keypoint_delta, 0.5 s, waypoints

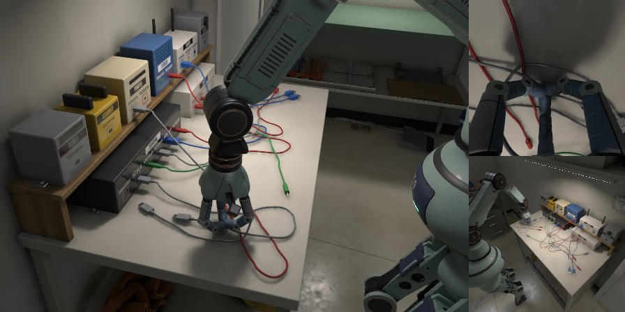R 0 555 607, 0 100 0, -95 0 32, 0, tips 0 -9 131, 7 1 133, -7 1 133. Base. Camera 565, 2 54 84, 100 -4 0

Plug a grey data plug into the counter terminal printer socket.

R510501497500500499500501499t500505497i486495490m513496491 B500500500
